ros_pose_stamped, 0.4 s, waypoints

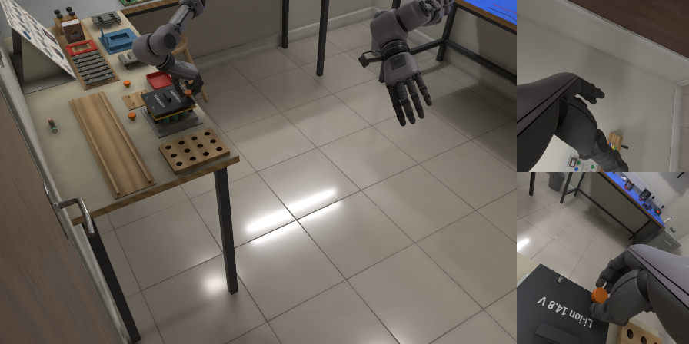R 258 -366 901, 0 0 -100, -70 71 0, 24, tips 15 27 125, 22 67 125, 5 66 126, -11 40 66, -27 38 59. L 480 332 1119, 34 53 -78, -92 2 -39, 96, tips 15 12 123, 26 -105 124, 5 -106 125, -16 -106 122, -40 -102 103. Base. Camera 1427 305 1778, -68 -25 -69, -32 95 -2
right_pose: {position: {x: 0.2577, y: -0.3658, z: 0.9005}, orientation: {x: -0.378, y: 0.926, z: -0.001, w: 0.001}}
right_gripper: {position: 0.0241}
right_thumb: {thumb_x: 0.0148, thumb_y: 0.0271, thumb_z: 0.1246}
right_index: {index_x: 0.0222, index_y: 0.0668, index_z: 0.1251}
right_middle: {middle_x: 0.0050, middle_y: 0.0655, middle_z: 0.1257}
right_ring: {ring_x: -0.0113, ring_y: 0.0401, ring_z: 0.0657}
right_little: {little_x: -0.0271, little_y: 0.0378, little_z: 0.0590}
left_pose: {position: {x: 0.4803, y: 0.3325, z: 1.1192}, orientation: {x: -0.697, y: 0.635, z: 0.056, w: 0.328}}
left_gripper: {position: 0.0960}
left_thumb: {thumb_x: 0.0150, thumb_y: 0.0120, thumb_z: 0.1231}
left_index: {index_x: 0.0259, index_y: -0.1054, index_z: 0.1244}
left_middle: {middle_x: 0.0050, middle_y: -0.1062, middle_z: 0.1253}
left_ring: {ring_x: -0.0161, ring_y: -0.1063, ring_z: 0.1217}
left_little: {little_x: -0.0397, little_y: -0.1020, little_z: 0.1032}
base: {forward: 0.0000, left: 0.0000, turn_left: 0.000}

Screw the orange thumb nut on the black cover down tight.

right_pose: {position: {x: 0.2572, y: -0.3671, z: 0.9006}, orientation: {x: -0.243, y: 0.970, z: -0.001, w: 0.001}}
right_gripper: {position: 0.0196}
right_thumb: {thumb_x: 0.0155, thumb_y: 0.0277, thumb_z: 0.1247}
right_index: {index_x: 0.0210, index_y: 0.0596, index_z: 0.1254}
right_middle: {middle_x: 0.0050, middle_y: 0.0630, middle_z: 0.1249}
right_ring: {ring_x: -0.0114, ring_y: 0.0401, ring_z: 0.0658}
right_little: {little_x: -0.0269, little_y: 0.0379, little_z: 0.0587}
left_pose: {position: {x: 0.4803, y: 0.3325, z: 1.1189}, orientation: {x: -0.697, y: 0.635, z: 0.056, w: 0.328}}
